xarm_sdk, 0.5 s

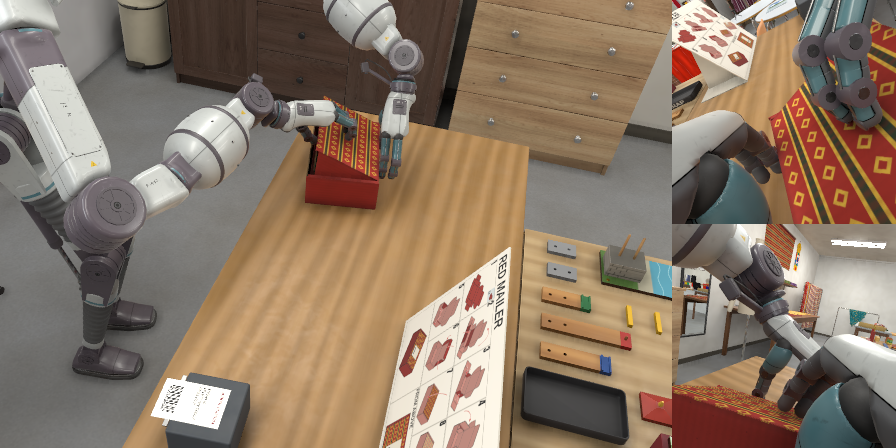R 665 -13 129, 36 41 -83, 92 -3 39, 67, tips 22 13 153, 30 98 155, 7 103 154. L 808 -10 68, -7 0 -100, -3 100 1, 100, tips 20 2 153, 30 -119 155, 5 -118 154. Base. Camera 629 -1381 1050, 4 75 -66, 100 2 8
right.set_servo_cartesian([664.5, -13.3, 129.0, 155.1, -23.1, 98.4])
right.set_gripper_position(479)
right.move_thumb(22.2, 12.6, 153.4)
right.move_index(29.6, 97.5, 154.6)
right.move_middle(6.6, 102.7, 154.2)
left.set_servo_cartesian([807.9, -9.8, 68.2, 179.7, -3.8, -178.1])
left.set_gripper_position(714)
left.move_thumb(19.9, 1.7, 153.2)
left.move_index(29.5, -118.7, 154.5)
left.move_middle(5.4, -118.5, 154.3)
base.move(0.0, 0.0, 0.0)

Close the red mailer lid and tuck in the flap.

right.set_servo_cartesian([658.0, -13.3, 125.5, 157.0, -23.1, 97.7])
right.set_gripper_position(430)
right.move_thumb(22.0, 16.4, 153.5)
right.move_index(29.6, 98.1, 154.6)
right.move_middle(5.7, 101.2, 154.4)
left.set_servo_cartesian([807.9, -9.6, 67.6, 179.7, -3.7, -178.0])
left.set_gripper_position(722)
left.move_thumb(20.9, 1.8, 153.0)
left.move_index(29.7, -118.9, 154.5)
left.move_middle(5.4, -118.0, 154.3)
base.move(-0.1, 0.0, 0.0)
